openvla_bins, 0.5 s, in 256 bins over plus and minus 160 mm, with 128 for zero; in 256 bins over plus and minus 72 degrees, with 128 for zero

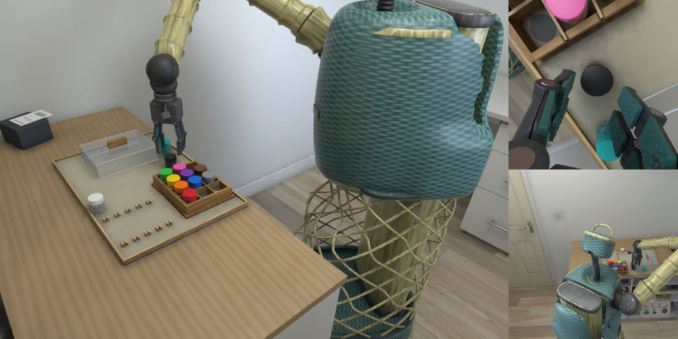R -253 -72 1144, -2 85 52, -99 -8 9, 51. Base. Camera 623, 2 -85 -53

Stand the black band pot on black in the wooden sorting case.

128 139 133 128 128 128 115 128 128 128
